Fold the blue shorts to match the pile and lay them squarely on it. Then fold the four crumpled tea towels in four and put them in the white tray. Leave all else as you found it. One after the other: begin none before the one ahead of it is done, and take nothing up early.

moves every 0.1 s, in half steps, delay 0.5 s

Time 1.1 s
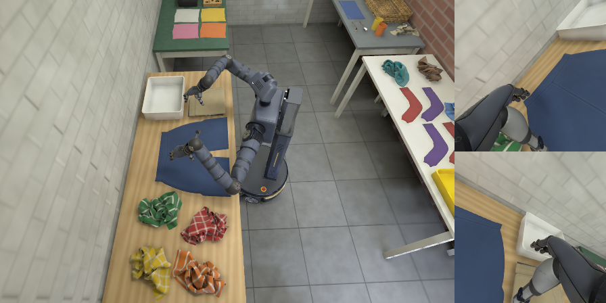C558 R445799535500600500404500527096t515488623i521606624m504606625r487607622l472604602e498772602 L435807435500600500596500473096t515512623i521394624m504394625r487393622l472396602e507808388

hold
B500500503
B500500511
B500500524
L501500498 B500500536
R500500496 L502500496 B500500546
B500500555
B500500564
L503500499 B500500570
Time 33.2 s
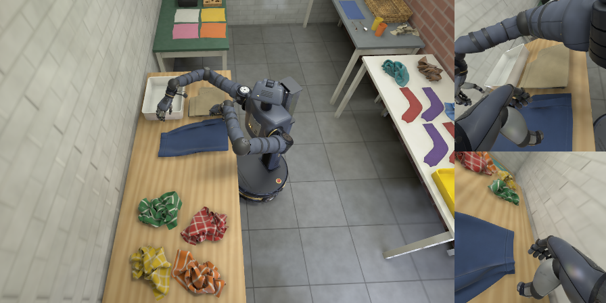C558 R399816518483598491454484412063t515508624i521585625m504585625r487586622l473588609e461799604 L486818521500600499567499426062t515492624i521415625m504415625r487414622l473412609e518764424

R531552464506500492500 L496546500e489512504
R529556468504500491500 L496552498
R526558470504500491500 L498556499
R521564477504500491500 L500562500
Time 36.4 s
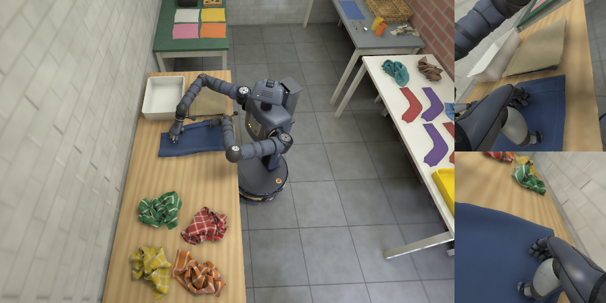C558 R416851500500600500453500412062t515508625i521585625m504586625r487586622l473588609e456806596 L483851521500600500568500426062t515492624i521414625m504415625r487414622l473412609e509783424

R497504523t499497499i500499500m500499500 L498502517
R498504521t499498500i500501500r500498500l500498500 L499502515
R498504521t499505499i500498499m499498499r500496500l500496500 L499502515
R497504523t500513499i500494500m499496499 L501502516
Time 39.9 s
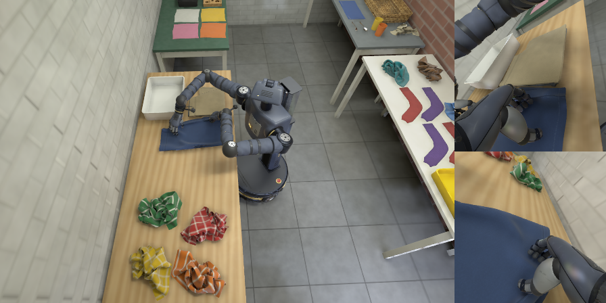C558 R414844515500600500451500413076t515502625i521593626m504593626r487590623l472593608e463804606 L483844532500600501570501428075t515498625i521408626m504408626r487412623l472409608e505785433

R536482531495530497500 L461484443505474498500l500498499
R539486533496526498500 L459486439505476498500
R541490534496524498500 L459488439505476498500
R541492534496522498500 L457492438504478497500e521496463
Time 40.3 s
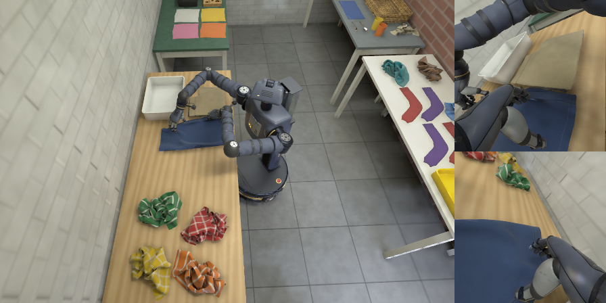C558 R418838518502600495435497424085t515497624i521597625m504597625r487598622l473594607e467802610 L479838527501600505582502443086t515504625i521403625m504403625r487403622l472404607e507782429

R541494534496520498500 L458494437503480499500
R541494534497518496500 L458496437503482499500
R541496534497518496500 L458498437503484499500
R540498536496518498500 L457498438503484499500
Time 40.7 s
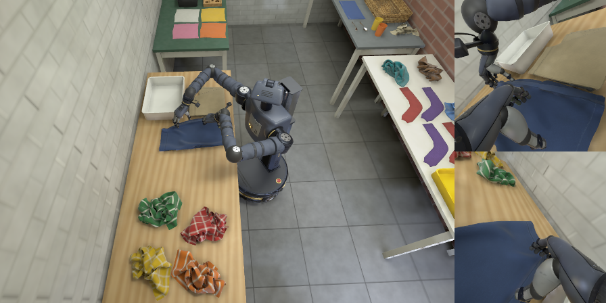C558 R426834525501600491420496439085t515497624i521597625m504597625r487598622l473594607e474802618 L471834514501600510591503459086t515504625i521403625m504403625r487403622l473404607e511782420

R540498536496516498500 L459498439503484499500
R534498530499514497500 L464498446503486499500
R525500521499510497500 L473500460502490501500e512498484
R514500512 L483500476500494500500e505498494
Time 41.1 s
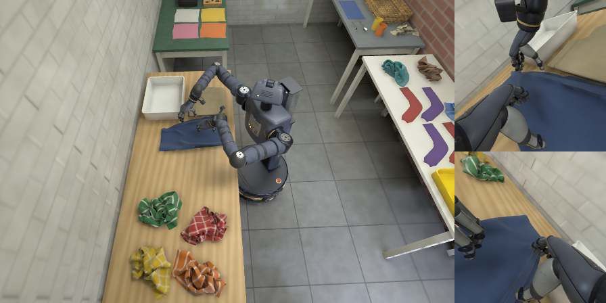C558 R435833532501599488412496452085t515497624i521597625m504597625r487598622l473594607e483803624 L462834501501599512596503472086t515504625i521403625m504403625r487403622l473404607e515783412

R506500505500502500500 Le502502496
hold
hold
hold
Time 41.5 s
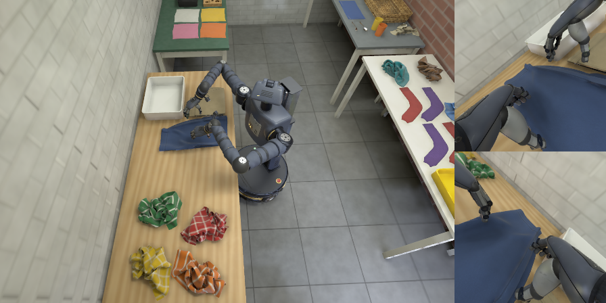C558 R442833539501599486408496462085t515497624i521597625m504597625r487598622l473594607e492803629 L454833489500599514598503482086t515504625i521403625m504403625r487403622l473404606e518785407

R498500499 L500500500
R496500498 L496500498 B498500500
R495500497 L493500496 B496500500
R494498495 L493500496 B495500500
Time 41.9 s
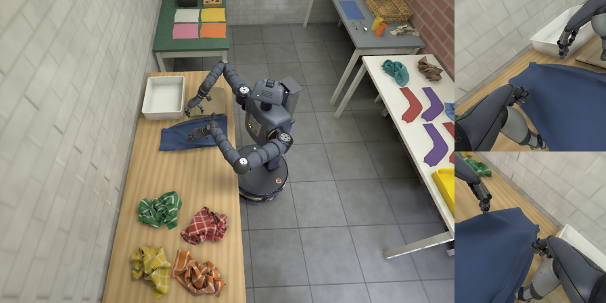C558 R443833539501599486407496462085t515497624i521597625m504597625r487598622l473594607e493803630 L453833488500599514599502483086t515504625i521403625m504403625r487403622l473404606e519785407

R490498493 L491498496 B494500500
R486500493 L487500491 B492500500
R484500492 L485500490 B491500500
R482500491 L483500489 B490500500
R481500488 L480500490 B488500500
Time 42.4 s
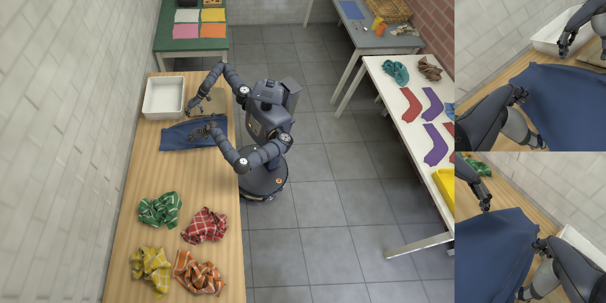C558 R443833539501599486408496462085t515497624i521597625m504597625r487598622l473594607e492803630 L453833488500599514599502483086t515504625i521403625m504403625r487403622l473404606e519785408

R478500487 L477500488 B487500500
R477498488 L477498488e499498502 B486500500
R475500488 L474498485 B485500500
R474500485 L474498485 B484500500
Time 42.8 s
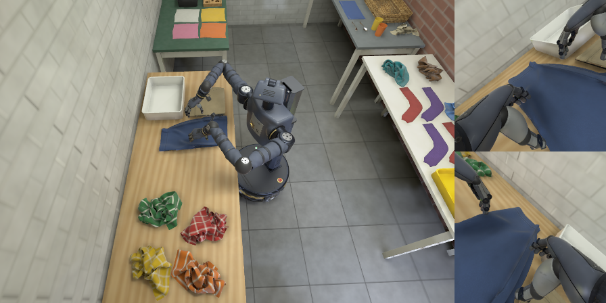C558 R442833539501599486407496462085t515497624i521597625m504597625r487598622l473594607e492803630 L453833488500599514599502483086t515504625i521403625m504403625r487403622l473404606e522786409

R472500484 L474500485 B484500500
R472498484 L472500484 B484500500
R472500484 L470500485 B483500500
R472500484 L471500486 B483500500
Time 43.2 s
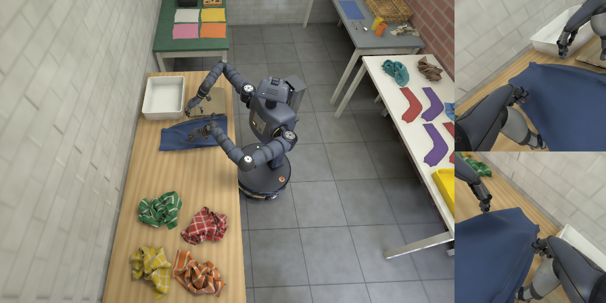C558 R442833539501599486407496462085t515497624i521597625m504597625r487598622l473594607e493803630 L453833488500599514598502483086t515504625i521403625m504403625r487403622l473404606e527787413

R471500486 L472500484 B483500500
R472500484 L472500484 B484500500
R472500484 L472500484 B484500500
R471498486e482496482 L471498486 B484500500
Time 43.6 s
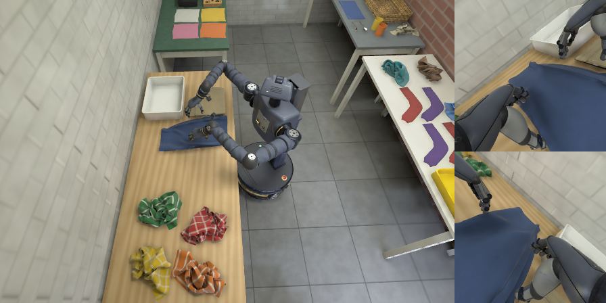C558 R442833539501599486407496462085t515497624i521597625m504597625r487598622l473594607e493803629 L453833488500599514599502483086t515504625i521403625m504403625r487403622l473404606e532788417

R473498487e484494483 L473500487 B485500500
R476498486e485494486 L478500487 B486500500
R478500487 L478502487 B486500500
R479500488 L478500487 B487500500
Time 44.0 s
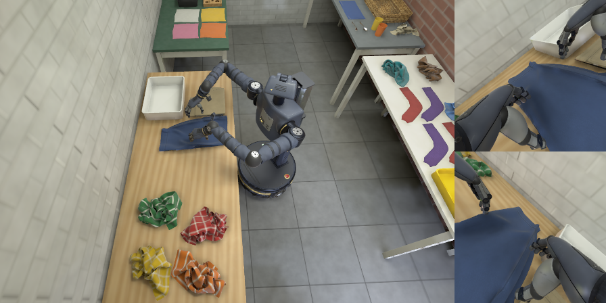C558 R443833539501599487407496462085t515497624i521597625m504597625r487598622l473594607e495803629 L453833488500599514599502483086t515504625i521403625m504403625r487403622l473404606e537790422

R483500489 L482498491 B489500500
R482500491 L482498491e496494509 B490500500
R484500492 L485500490e497496505 B491500500
R487500494 L488500492 B493500500
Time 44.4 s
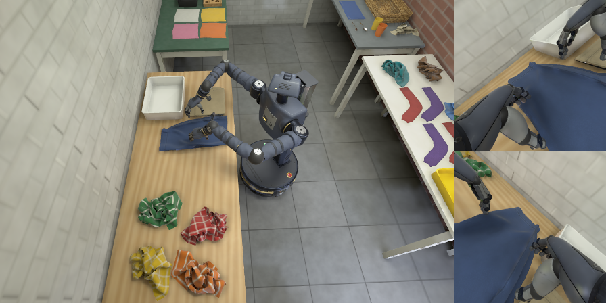C558 R443833539501599486407496462085t515497624i521597625m504597625r487598622l473594607e497802628 L453833488500599514599502483086t515504625i521403625m504403625r487403622l473404606e541791427

R492500494 L492500494 B494500500
R492502494 L491500496 B495500500
R495500497
R496498498 L498500499
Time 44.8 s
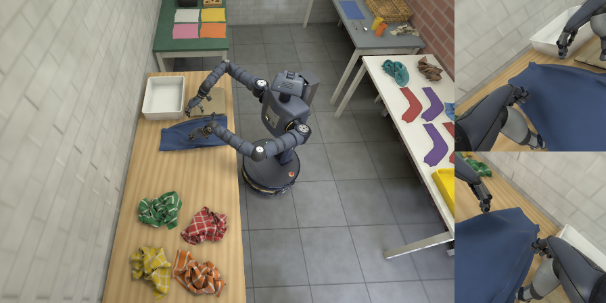C558 R443833539501599486407496462085t515497624i521597625m504597625r487598622l473594607e498801628 L454833488500599514599502483086t515504625i521403625m504403625r487403622l473404606e544791431

R496500494 L498500495 B500500499
L496500494 B499500498
R499500497500498500500 L498500495 B499500496
R499498497 L502500496 B499500495
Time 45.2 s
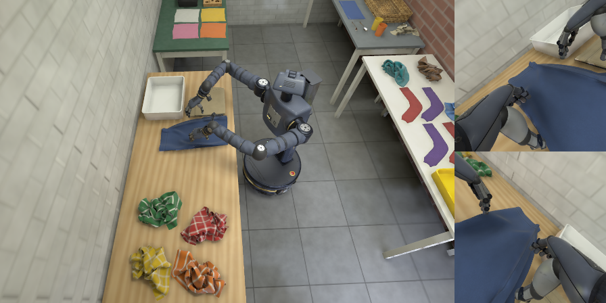C558 R443833539501599486407496462085t515497624i521597625m504597625r487598622l473594607e499801628 L454833489500599514599502483086t515504625i521403625m504403625r487403622l473404606e545792433

R497498492 L501500494500498500500 B499500493
R497500487500498500500 L499500488 B499500492
R496500485 L501500485500498500500 B499500491
R496500480500498500500 L503500481500496500500 B498500490
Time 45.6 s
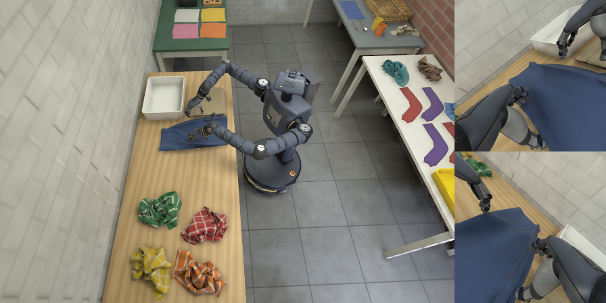C558 R443833539501599487408496462085t515497624i521597625m504597625r487598622l473594607e499801628 L453833488500599514598502483086t515504625i521403625m504403625r487403622l473404606e544792433

R495500478500496500500 L504500479500496500500 B498500488
R496498476500496500500 L503498477500496500500 B498500486
R494498472500496500500 L502498474500496500500 B498500485
R493500470500496500500 L503500472500494500500 B497500485
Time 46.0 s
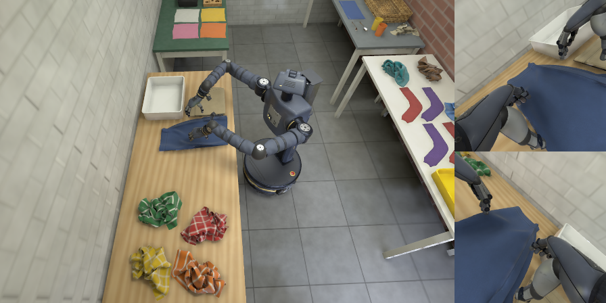C558 R443833541501599486407496463085t515497624i521597625m504597625r487598622l473594607e500801628 L453833490500599514598502482086t515504625i521403625m504403625r487403622l473404606e543792434

R493500465500494500500 L504500466500494500500 B497500484
R494498463499494502500 L504500464500494500500 B497500482
R493500461499494502500 L504500462500494500500 B497500481
R491500460500492500500 L504500462500494500500e516494477 B496500480
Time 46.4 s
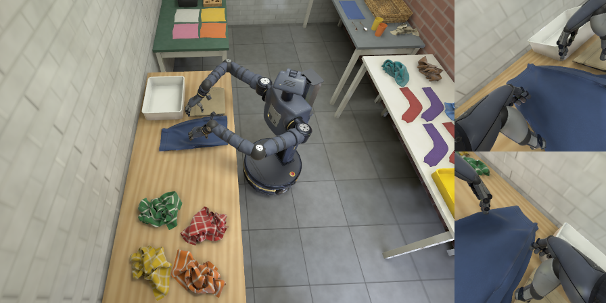C558 R443833542501599486407496464085t515497624i521597625m504597625r487598622l473594607e501801629 L452833491500599514598503481086t515504625i521403625m504403625r487403622l473404606e542792433

R491500455500492500500 L504500460500492500500 B496500480
R492498454500492500500 L506498456500492500500 B496500479
R491500451500492500500 L505498453500492500500 B497500478
R489500450500492500500 L505500453500492500500 B496500477
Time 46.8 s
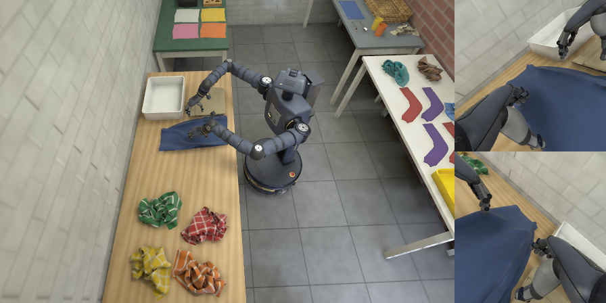C558 R443833544500599486406495465085t515497624i521597625m504597625r487598622l473594607e503801629 L452833492500599514598503480086t515504625i521403625m504403625r487403622l473404606e540793433

R489500450500492500500 L505502453500492500500 B496500477
R491500446500492500500e478494464 L505500449500492500500 B496500476
R490498444499490502500 L506498447500490500500 B496500475
R488500443499490502500 L506500447500490500500 B496500475
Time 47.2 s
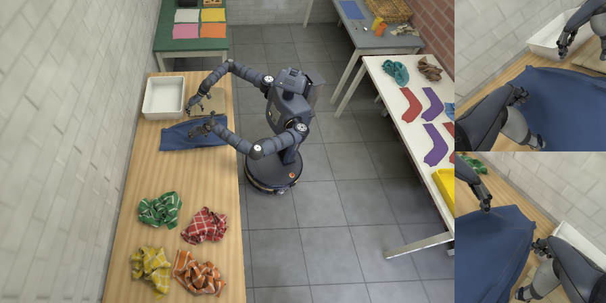C558 R443833545501599486406496465085t515497624i521597625m504597625r487598622l473594607e505801629 L452833493500599514598503480086t515504625i521403625m504403625r487403622l473404606e539792432

R490500444500492500500 L507500445500490500500e522494469 B496500475
R489500441500490500500 L505500445500490500500 B496500475
R489500441500490500500 L506498443500490500500 B495500475
R489500441500490500500 L506500443500490500500 B495500475
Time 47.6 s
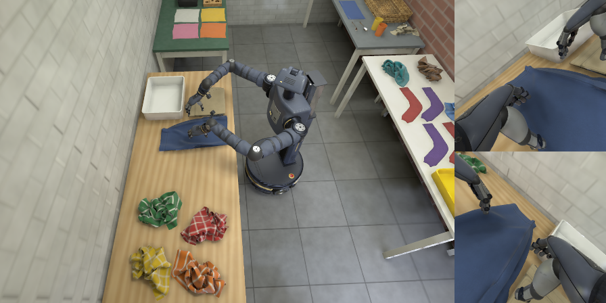C558 R443833546501599486406496465085t515497624i521597625m504597625r487598622l473594607e508800628 L451833494500599514598503479086t515504625i521403625m504403625r487403622l473404606e537792431

R489498441499490502500 L506500443500490500500 B496500475
R487498440499490502500e478492454 L507500445499492497500 B496500475
R487500440500490500500 L507500445499492497500e524498470 B496500476
R489500441500492500500 L507498445500490500500e524492470 B496500476
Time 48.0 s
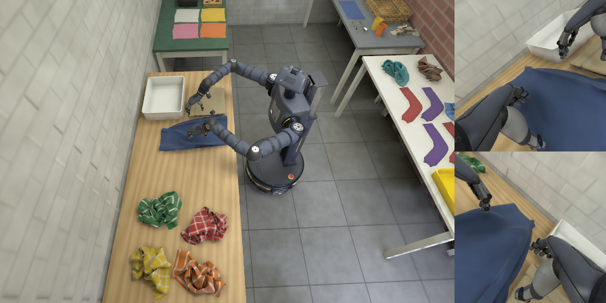C558 R442833546501599487406496466085t515497624i521597625m504597625r487598622l473594607e511800626 L451833495500599514598503479086t515504625i521403625m504403625r487403622l473404606e536792430

R491498442499492502500 L508498444500490500500 B496500476
R490502444499490502500 L507502445500490500500 B496500476
R487500445500490500500 L504500446500490500500 B496500477
R489500445500490500500 L505500449500490500500 B496500478
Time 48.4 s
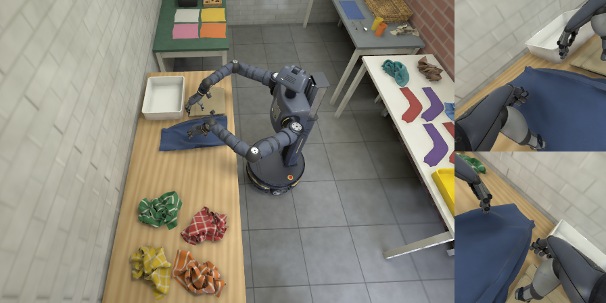C558 R442833546501599487406496466085t515497624i521597625m504597625r487598622l473594607e514799624 L451834495501599514598502479086t515504625i521403625m504403625r487403622l473404606e535793429

R490498444500492500500 L506498447500492500500 B496500479
R491498446500492500500 L507498450500492500500 B496500479
R492500449499492502500 L506500452500492500500 B497500480
R492500454499492502500 L507502454500492500500 B497500481
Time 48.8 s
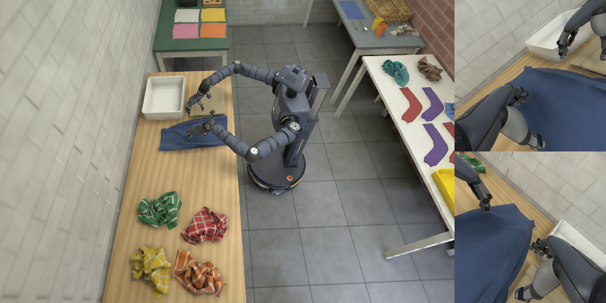C558 R442833546501599486406496466085t515497624i521597625m504597625r487598622l473594607e518799620 L451833495500599514598503479086t515504625i521403625m504403625r487403622l473404606e534793428

R490500453500492500500 L506500456500492500500e521496477 B497500482
R492500454500492500500 L506500456498492499500 B497500483
R493498456499492502500 L505498458500492500500 B497500485
R494500459500494500500 L505500462500494500500 B497500486
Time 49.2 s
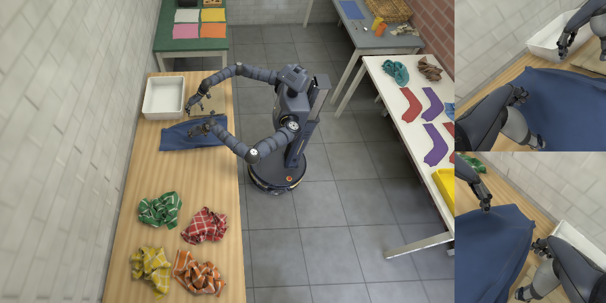C558 R443833545501599486406496465085t515497624i521597625m504597625r487598622l473594607e521800616 L451833494500599514598503479086t515504625i521403625m504403625r487403622l473404606e534794427

R495500462500494500500 L506500465500494500500 B498500487
R495500466 L504500469500494500500 B498500488
R495500470500496500500 L504500470500494500500 B498500489
R496500471500494500500 L504500473500496500500 B498500491
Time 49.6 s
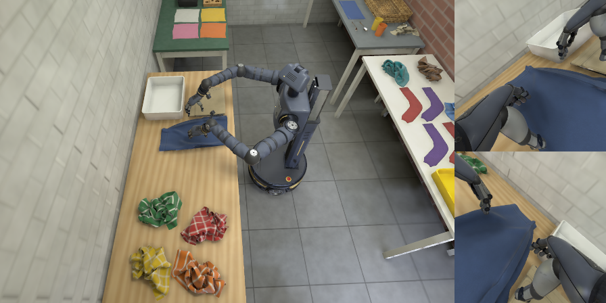C558 R442833544501599486407496465085t515497624i521597625m504597625r487598622l473594607e524800612 L452833493500599514598503480086t515504625i521403625m504403625r487403622l473404606e534794426

R497498474 L505498476500496500500 B499500492
R496500476499496502500 L504500478500496500500 B499500494
R496500480 L503500481 B499500495
R498500486500498500500e498494486 L504500484498498499500 B499500497
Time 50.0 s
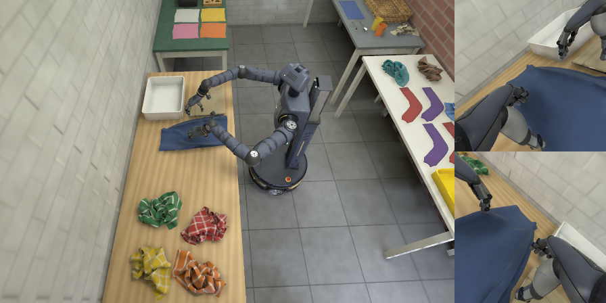C558 R442833543501599486407496464085t515497624i521597625m504597625r487598622l473594607e526800608 L452833492500599514598503481086t515504625i521403625m504403625r487403622l473404606e535794425

R500498487e499490488 L504498488500498500500 B500500498
R501500489500498500500 L503498490500498500500
R498500495 L501500494
R500500496 L502500496
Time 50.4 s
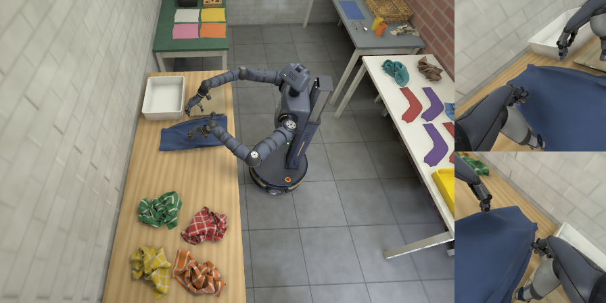C558 R442833541501599486407496463085t515497624i521597625m504597625r487598622l473594607e527800605 L452833490500599514598503482086t515504625i521403625m504403625r487403622l473404606e536795424

L502500496500498500500
R501498498
hold
hold
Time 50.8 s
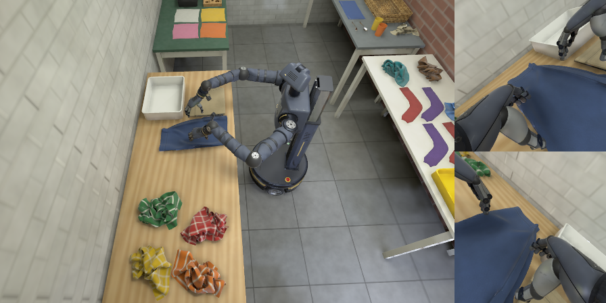C558 R442833540501599486407496463085t515497624i521597625m504597625r487598622l473594607e527799603 L453833489500599514598503482086t515504625i521403625m504403625r487403622l473404606e536795423

R506504496500502500500 L497504501
R511510492500504500500 L496510504
R516518490500508500500 L493516505
R520524487499510497500 L490522506
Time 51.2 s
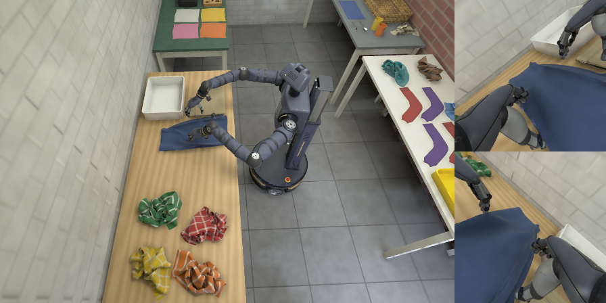C558 R442833539501599486407496463085t515497624i521597625m504597625r487598622l473594607e527799603 L453833488500599514599503483086t515504625i521403625m504403625r487403622l473404606e537795423

R518530487499512497500 L490528506
R515532487501512498500 L493530505
R513534491500510500500 L496532503
R510534494500508500500 L499534502
